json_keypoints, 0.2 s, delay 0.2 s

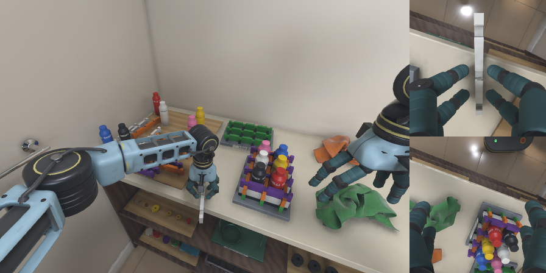R 379 -287 1163, 0 0 -100, 0 100 0, 112, tips 19 -66 131, 19 66 131, -19 66 131, -19 -66 131. L 535 16 939, 0 0 -100, 5 100 0, 21, tips 18 19 131, 19 -18 131, -19 -19 131, -19 18 131. Base. Head 1 37. Camera 141 0 1465, 80 2 -60, 2 -100 0
{"right": {"points": [379.0, -287.0, 1282.7, 378.7, -352.5, 1162.5, 378.9, -220.8, 1162.9], "thumb": [18.6, -65.8, 131.2], "index": [18.6, 65.7, 131.2], "middle": [-18.6, 65.7, 131.2], "ring": [-18.6, -65.7, 131.2]}, "left": {"points": [535.7, 15.5, 1059.2, 536.4, 36.1, 939.2, 534.4, -4.7, 939.2], "thumb": [18.4, 18.8, 131.0], "index": [18.6, -18.3, 131.1], "middle": [-18.6, -18.7, 131.2], "ring": [-18.6, 18.5, 131.1]}, "base": [0.0, 0.0, 0.000], "head": [0.023, 0.638]}

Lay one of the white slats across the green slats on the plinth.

{"right": {"points": [379.0, -286.8, 1282.7, 378.7, -352.5, 1162.6, 378.9, -220.8, 1162.8]}, "left": {"points": [535.7, 17.1, 1039.6, 535.9, 37.9, 919.6, 534.6, -3.3, 919.5], "thumb": [18.4, 18.5, 131.5], "index": [18.6, -19.2, 131.5], "middle": [-18.6, -19.0, 131.7], "ring": [-18.6, 18.9, 131.6]}, "base": [0.0, -0.1, 0.000], "head": [0.025, 0.639]}
